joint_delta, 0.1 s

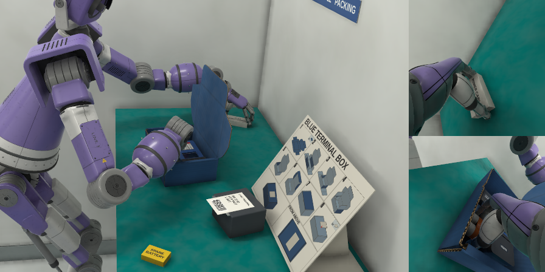R joints 41 36 -34 120 65 -78 -53, 368 -69 840, 17 2 -99, -14 99 0, 68, tips 15 5 124, 21 88 126, 4 88 125, -13 88 122. L joints 71 22 -17 52 38 -57 -35, 689 298 841, 12 17 -98, -89 46 -3, 93, tips 15 6 124, 21 -102 125, 4 -100 125, -13 -99 122. Torso joints 445. Base. Camera 159 -1407 1646, 20 87 -45, 98 -19 6

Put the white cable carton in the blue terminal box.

R506501502508504493509500t500500500i500501500m500500500r500500500 L502500499501499496502485t500486502i500506501m500503500r500502500
